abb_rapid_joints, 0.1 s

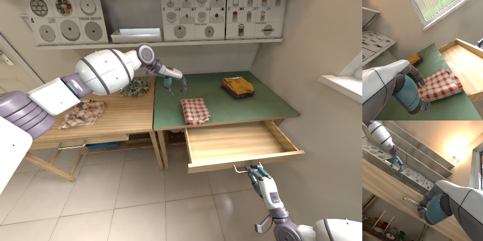R joints 6 75 -48 119 86 81 -40, 431 -397 698, 90 -1 -44, 44 -1 90, 0, tips 22 55 151, 32 65 154, 6 62 151. L joints 111 26 -77 78 103 -57 -35, 836 -81 935, 3 -15 -99, -18 97 -15, 42, tips 21 -27 153, 30 -89 155, 6 -90 155. Torso joints 372. Base. Head -9 46. Camera 236 -13 1322, 69 -10 -72, -15 -99 0
T_ROB_R: MoveAbsJ [6.1,75.3,-47.9,118.9,86.1,80.5,-39.6], vmax, fine, tool0;
T_ROB_R: g_MoveTo 0.0;
T_ROB_R: Set_thumb [22.3,54.5,151.5];
T_ROB_R: Set_index [32.4,65.2,154.5];
T_ROB_R: Set_middle [5.8,62.1,151.4];
T_ROB_L: MoveAbsJ [111.1,25.6,-77.1,78.0,103.2,-56.7,-35.3], vmax, fine, tool0;
T_ROB_L: g_MoveTo 42.5;
T_ROB_L: Set_thumb [21.5,-26.6,153.0];
T_ROB_L: Set_index [30.2,-89.4,154.8];
T_ROB_L: Set_middle [5.9,-89.5,154.8];
Set_torso [371.5];
Set_base [0.0,0.0,0.0];
Set_head [-8.6,45.8];

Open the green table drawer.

T_ROB_R: MoveAbsJ [5.3,75.6,-48.2,119.4,85.6,81.5,-39.8], vmax, fine, tool0;
T_ROB_R: Set_thumb [28.0,78.5,140.5];
T_ROB_R: Set_index [28.9,46.0,145.5];
T_ROB_R: Set_middle [6.1,59.9,150.0];
T_ROB_L: MoveAbsJ [111.1,25.7,-77.1,78.2,103.2,-56.6,-35.2], vmax, fine, tool0;
T_ROB_L: g_MoveTo 42.6;
T_ROB_L: Set_thumb [21.6,-26.3,153.0];
T_ROB_L: Set_index [30.1,-89.1,154.8];
T_ROB_L: Set_middle [5.9,-89.2,154.8];
Set_base [-0.1,0.0,0.0];
Set_head [-8.7,45.8];
